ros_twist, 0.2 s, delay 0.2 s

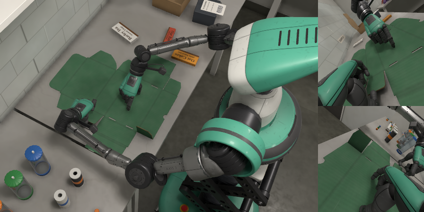R 466 -1 17, 0 -2 -100, -1 100 -2, 51, tips 15 1 124, 16 91 125, 6 43 74, -10 40 66, -21 39 60. L 580 160 32, 4 -16 -99, -11 98 -16, 25, tips 17 -19 106, 16 -75 108, 6 -43 74, -10 -40 66, -22 -39 60. Base. Camera 70 706 1321, 19 -48 -85, -89 -46 6

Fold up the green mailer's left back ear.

right_twist: {linear: {x: 0.000, y: 0.000, z: 0.000}, angular: {x: 0.00, y: 0.00, z: 0.00}}
right_gripper: {position: 0.054}
right_thumb: {thumb_x: 0.000, thumb_y: 0.000, thumb_z: 0.000}
right_index: {index_x: 0.000, index_y: 0.000, index_z: 0.000}
right_middle: {middle_x: 0.000, middle_y: 0.000, middle_z: 0.000}
right_ring: {ring_x: 0.000, ring_y: 0.000, ring_z: 0.000}
right_little: {little_x: 0.000, little_y: 0.000, little_z: 0.000}
left_twist: {linear: {x: 0.003, y: -0.016, z: 0.039}, angular: {x: -0.04, y: -0.02, z: 0.00}}
left_gripper: {position: 0.020}
left_thumb: {thumb_x: -0.001, thumb_y: -0.002, thumb_z: -0.005}
left_index: {index_x: 0.000, index_y: 0.000, index_z: 0.000}
left_middle: {middle_x: 0.000, middle_y: 0.000, middle_z: 0.000}
left_ring: {ring_x: 0.000, ring_y: 0.000, ring_z: 0.000}
left_little: {little_x: 0.000, little_y: 0.000, little_z: 0.000}
cmd_vel: {linear: {x: 0.000, y: 0.000}, angular: {z: 0.00}}
